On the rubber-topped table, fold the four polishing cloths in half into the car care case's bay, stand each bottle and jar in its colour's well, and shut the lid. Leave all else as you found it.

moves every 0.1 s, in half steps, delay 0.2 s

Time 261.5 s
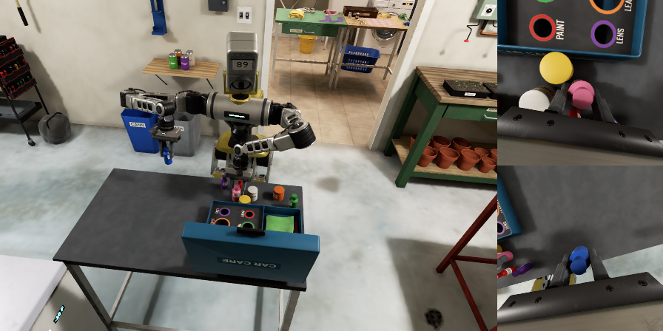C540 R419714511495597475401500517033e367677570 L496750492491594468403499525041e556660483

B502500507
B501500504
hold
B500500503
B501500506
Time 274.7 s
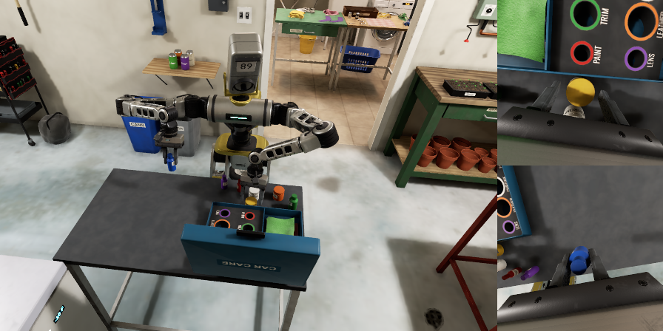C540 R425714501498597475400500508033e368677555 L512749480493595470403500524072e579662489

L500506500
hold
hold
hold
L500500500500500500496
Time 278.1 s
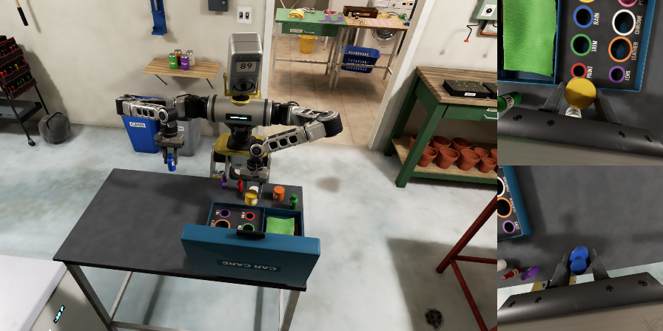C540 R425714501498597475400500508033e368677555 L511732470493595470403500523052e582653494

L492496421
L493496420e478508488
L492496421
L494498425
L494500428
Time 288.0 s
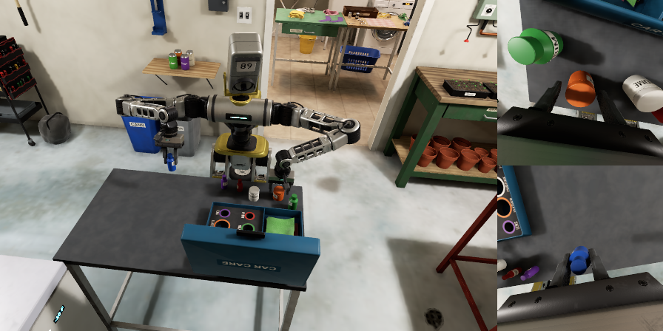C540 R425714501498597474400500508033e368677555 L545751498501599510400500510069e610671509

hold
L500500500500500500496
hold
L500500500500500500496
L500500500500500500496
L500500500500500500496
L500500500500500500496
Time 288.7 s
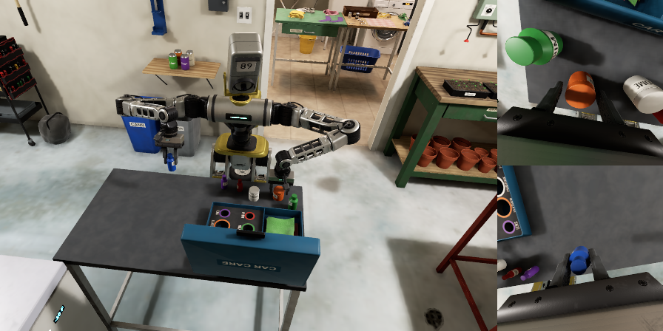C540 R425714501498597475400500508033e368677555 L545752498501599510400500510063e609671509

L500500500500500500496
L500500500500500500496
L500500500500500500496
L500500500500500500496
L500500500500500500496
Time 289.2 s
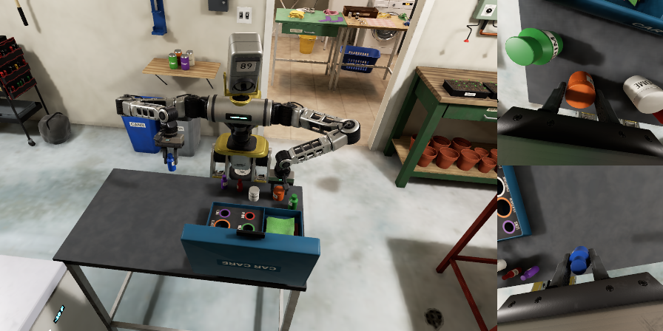C540 R425714501498597475400500508033e368677555 L545752498501599510400500510053e609671509

L500500500500500500496
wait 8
L499494501
L499484501
L500474500
L501468499
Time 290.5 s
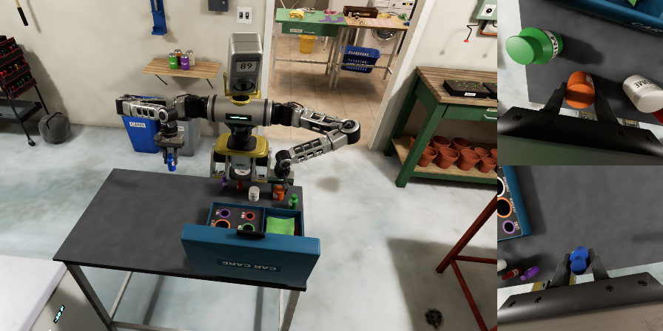C540 R425714501498597475400500508033e368677555 L544751498501599510400500510049e609671509

L497462497
L496458496e500480506
L491454495e497474503
L488452492e493476499
L484458488e486476492
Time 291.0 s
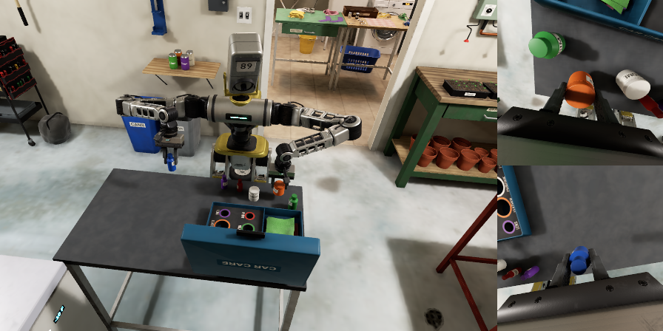C540 R425714501498597475400500508033e368677555 L544741498501599510400500510049e610668511

L483468486
L477478481
L470488477
L460492470
L454492465
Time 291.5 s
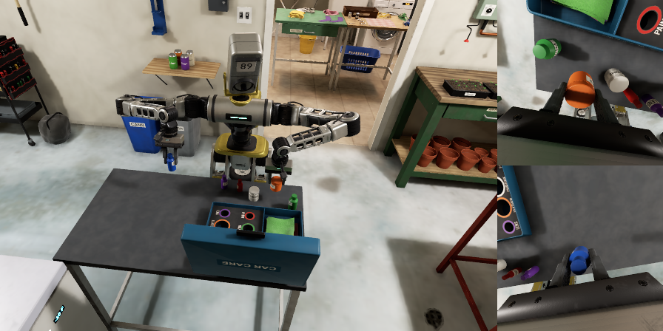C540 R425714501498597474400500508033e368677555 L539732494501599510400500510049e607662509

L446492458
L441494452
L438496449
L436496448
L438496449
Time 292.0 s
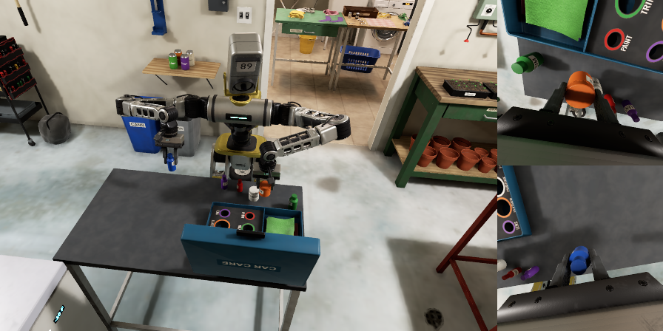C540 R425714501498597474400500508033e368677555 L525731483501599511400500510049e593659498

L439498451
L438500449
L433502448
L429506444
L428508443
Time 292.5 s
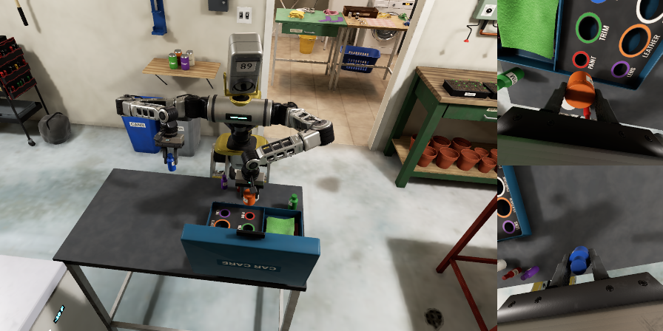C540 R425714501498597474400500508033e368677555 L508730469501599511400500510049e575660488

L430510443
L436512448
L449514458
L461514469
L474514478
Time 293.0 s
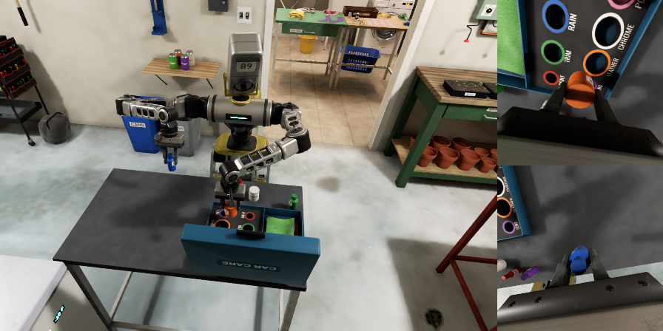C540 R425714501498597475400500508033e368677555 L489733455501599511400500510049e553665483

L483516484
L490520488
L490522490
L491522492
L493520493
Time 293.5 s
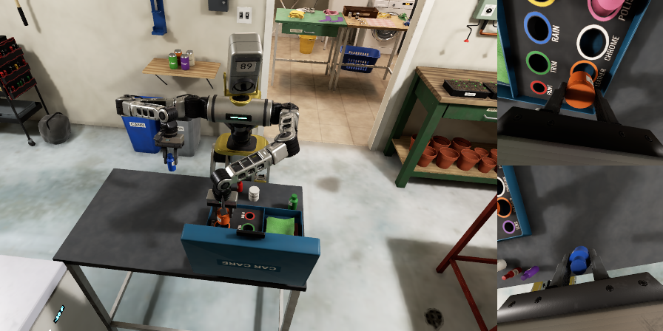C540 R425714501498597475400500508033e368677555 L484737450501599510400500510049e543670483

L494514495
L497508497
L499504499
hold
hold
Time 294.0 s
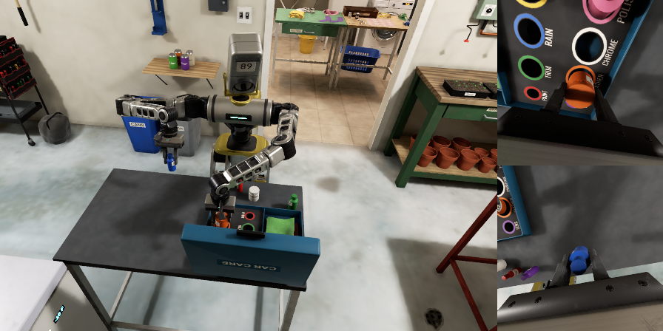C540 R425714501498597475400500508033e368677555 L482742448501599510400500510049e540674483

hold
L500502500
L500506500
L500512500
L500514500500498500500
L500516500
L500518500
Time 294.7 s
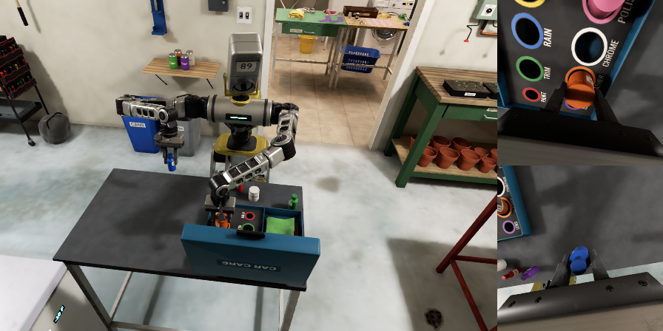C540 R425714501498597475400500508033e368677555 L482743448501599510400500510049e540675483

L500518500
L500516500
L500512500
L500510500
L500510500
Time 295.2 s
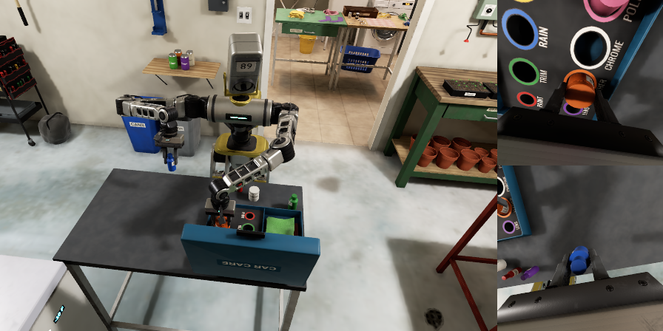C540 R425714501498597475400500508033e368677555 L482748448501599510400500509049e539677482

L501508501
L501506501
L500504500
hold
hold
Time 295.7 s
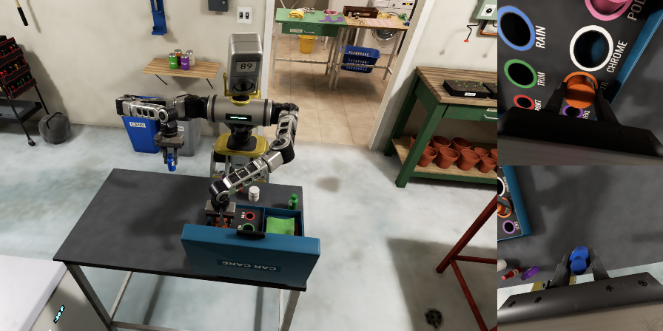C540 R425714501498597475400500508033e368677555 L482750448501599510400500509049e539678482

L500502500500500500512
hold
hold
hold
L500498500
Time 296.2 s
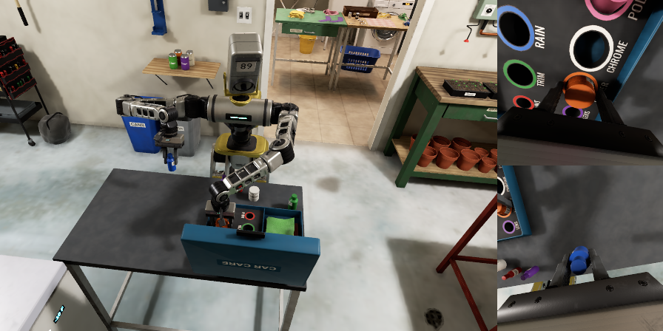C540 R425714501498597475400500508033e368677555 L482751448501599510400500509061e539679482

L500490500
L500480500
L500470500
L500464500
L504462501e504470501
L507464504
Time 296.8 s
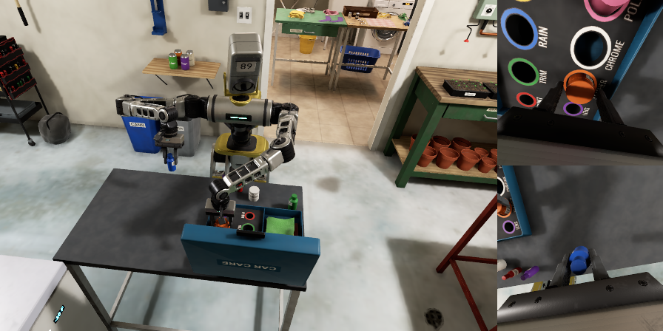C540 R425714501498597475400500508033e368677555 L482747448501599510400500509061e540677482

L513464507
L517464508499500501500
L523466508
L526470511
L533476515499500499500
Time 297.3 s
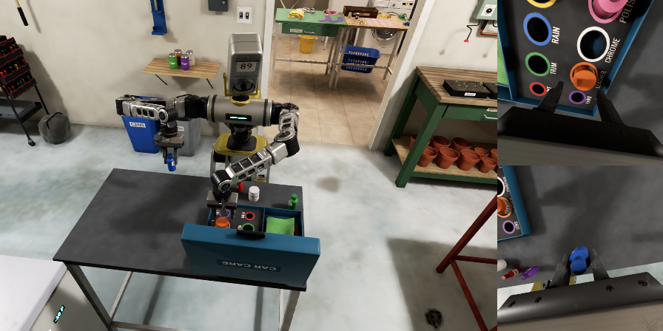C540 R425714501498597475400500508033e368677555 L485737450501600510400500509061e544669483

L543478519497500500500
R504500496 L556480522497500500500
R510500493 L567482528
R518502484500498500500 L576484530497500500500
R523502478 L582486533
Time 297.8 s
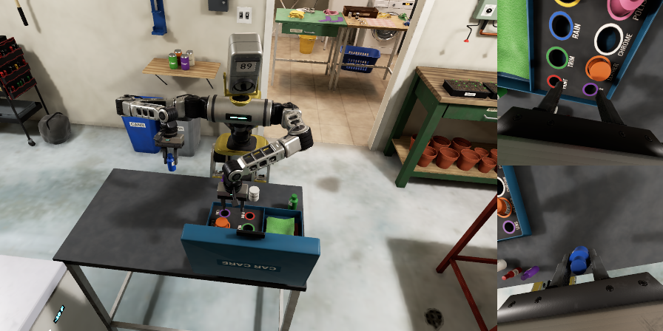C540 R425714500498597474400500508033e368677555 L495730454500600507400500509061e557663484

R533502471500496500500 L584488536497500500500
R539502465 L587490536
R546504460500496500500 L584492536499500499500
R550504456499496499500 L580496534499500499500
R554504452499494499500 L579498533
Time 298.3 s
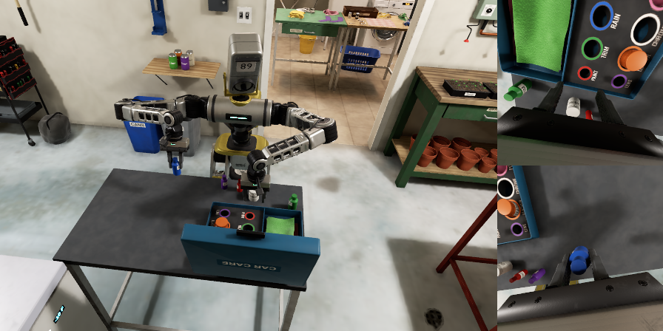C540 R432715494498597475400500505033e371676543 L517727463500600504400499509061e581658491

R555504450 L579502536497500500500e572504552
R558506447499494501500 L582504536e574508559
R559506446499494501500 L580506537e571518562
R559506446499494499500 L577508535499500499500e563522562
R558506447499496499500 L569510532
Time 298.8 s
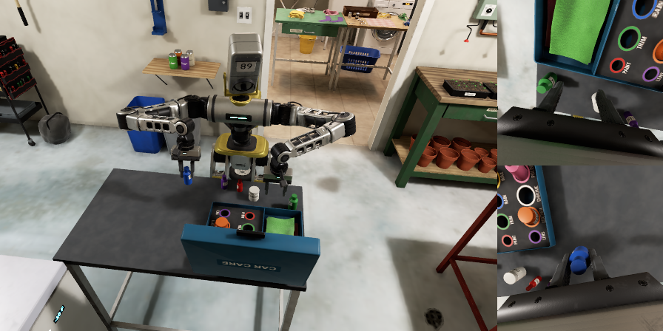C540 R446716481499597474400500501033e381675523 L538726472500600502400500509061e602660505

R555506450499496499500e551492452 L557510527499500499500
R557506452500494500500 L543512519
R558508450500494500500 L529514513500500500500
R558510447500494500500 L519518509
R562512443499494499500 L511522505
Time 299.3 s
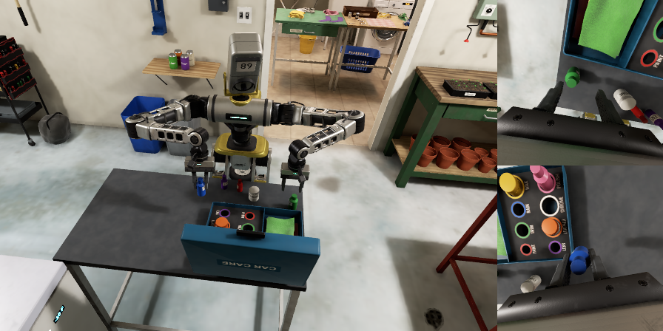C540 R462718467501597474400500496033e395674509 L555729480500600500400500509061e615666519

R569514441499494499500 L510524504
R570516440499494499500 L509524503
R572516439497494500500 L506526503500500500497
R572518439499494501500 L501526501500500500497
R569520441500494500500 L500526500
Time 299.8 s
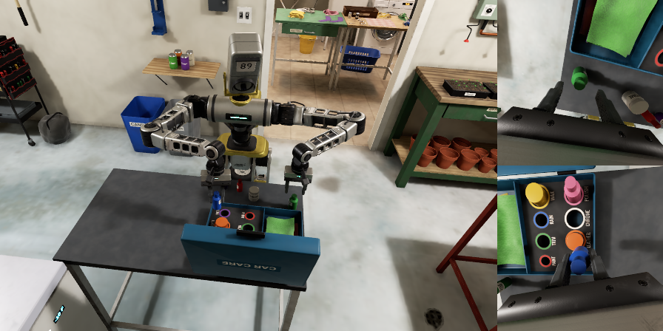C540 R480722452502597475400500491033e414676498 L559735482500600500400500509061e618669522

R561520447 L500526500
R552520453499496499500 L500526500
R544518459 L500528500
R534520469 L500528500
R525520477 L500526500
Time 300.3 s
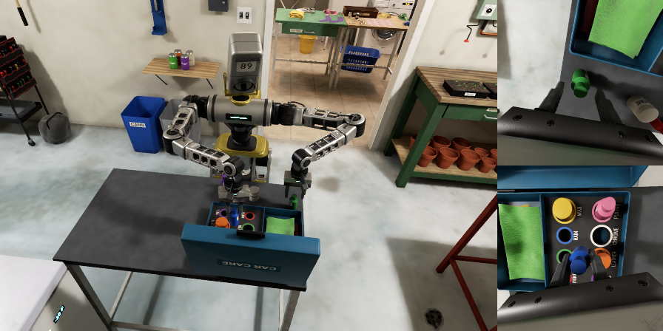C540 R497727437503597475401500486033e436678492 L559742482500600500400500509058e618671521

R519522482 L499524499
R515524484 L500522500
R514526485 L500518500
R511526488 L500512500
R512526490 L500508500
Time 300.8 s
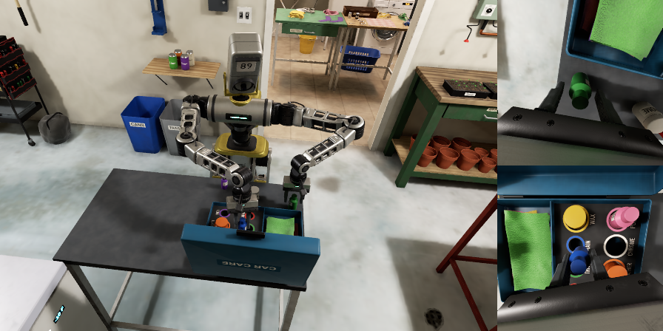C540 R504733431504597474401500486033e447681492 L559749482500600500400500509058e617673520

R510522490
R508520494
R504514496
R503508497
R501504499
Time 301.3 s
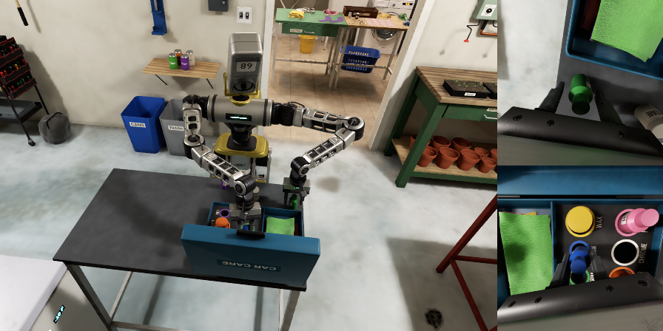C540 R507740428504597474401500486033e453685493 L559751482500600500400500509058e617674519

hold
R500500500
hold
L500500500500500500496
R501500501
R503502500500498500500 L500500500500500500496
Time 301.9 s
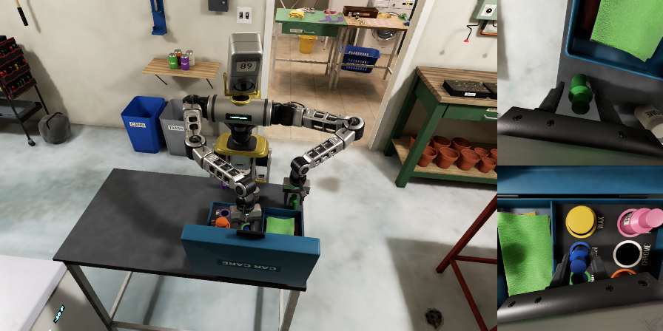C540 R507741427504597474401500486033e454685493 L559751482500600500400500509058e617674519

R503506500
R503508500 L500500500500500500496
R501510501
R501512501 L500500500500500500496
R500514500
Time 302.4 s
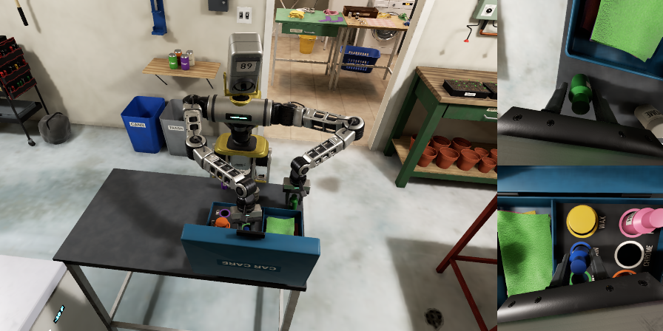C540 R508742428504597474401500485033e455686494 L559751482500600500400500509046e617674519

R500516500 L500500500500500500496
R500516500
R500514500 L500500500500500500496
R500512500
R500510500
